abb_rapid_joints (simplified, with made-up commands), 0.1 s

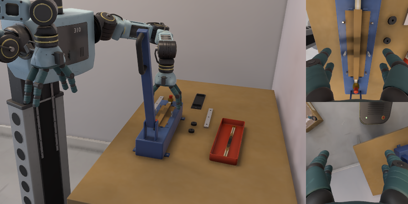R joints -3 120 24 132 -55 84 137, 329 -262 304, 0 0 -100, 0 100 0, 112, tips 19 -66 131, 19 66 131, -19 66 131, -19 -66 131. L joints 61 69 -69 126 -102 91 76, 383 247 124, 0 0 -100, 94 35 0, 106, tips 18 61 132, 19 -61 131, -19 -62 132, -19 61 131. Torso joints 706. Base. Camera 1034 -813 640, -51 77 -38, 82 57 3
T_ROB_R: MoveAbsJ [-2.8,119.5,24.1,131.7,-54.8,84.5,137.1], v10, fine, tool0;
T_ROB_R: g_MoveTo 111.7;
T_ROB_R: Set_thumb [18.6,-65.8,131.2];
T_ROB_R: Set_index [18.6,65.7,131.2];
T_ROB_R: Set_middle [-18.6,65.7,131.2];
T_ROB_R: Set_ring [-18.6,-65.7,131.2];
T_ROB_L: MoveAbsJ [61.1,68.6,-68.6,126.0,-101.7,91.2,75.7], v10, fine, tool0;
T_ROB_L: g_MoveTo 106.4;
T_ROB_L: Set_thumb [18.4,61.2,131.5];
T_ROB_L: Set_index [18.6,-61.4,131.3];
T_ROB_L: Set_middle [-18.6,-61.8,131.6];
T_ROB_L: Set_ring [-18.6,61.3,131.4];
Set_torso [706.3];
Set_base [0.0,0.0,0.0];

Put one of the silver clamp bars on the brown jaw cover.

T_ROB_R: MoveAbsJ [-2.8,119.6,24.2,131.7,-54.7,84.4,137.1], v10, fine, tool0;
T_ROB_L: MoveAbsJ [62.3,72.2,-66.6,121.2,-98.7,91.4,67.1], v200, fine, tool0;
T_ROB_L: g_MoveTo 86.4;
T_ROB_L: Set_thumb [18.4,50.2,131.5];
T_ROB_L: Set_index [18.6,-50.4,131.3];
T_ROB_L: Set_middle [-18.6,-50.8,131.6];
T_ROB_L: Set_ring [-18.6,50.3,131.4];
